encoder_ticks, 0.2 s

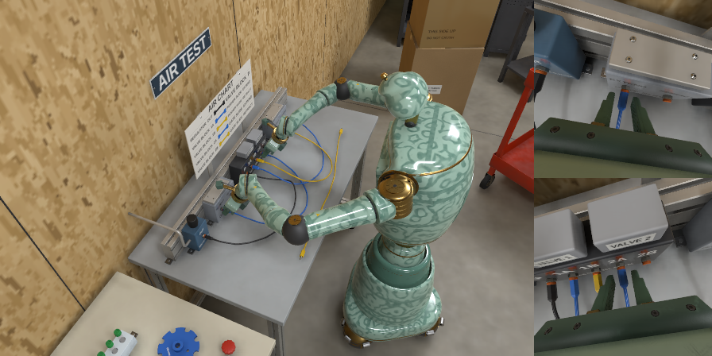R joints 92 21 -97 82 79 -82 -82, 641 -98 67, 51 -4 -86, -8 -100 0, 29. L joints 90 40 -92 81 81 -67 -116, 669 247 68, 52 -4 -86, -7 -100 0, 29. Torso joints 306. Base. Camera 75 1181 1358, 28 -63 -72, -93 -35 -6
3094,2284,950,2977,2943,1110,1114,29,3069,2504,997,2967,2972,1285,724,29,306,0,0,2048

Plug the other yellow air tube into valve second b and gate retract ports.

3114,2306,954,3022,2966,1081,1134,29,3087,2526,999,3012,2985,1256,749,29,306,0,0,2048
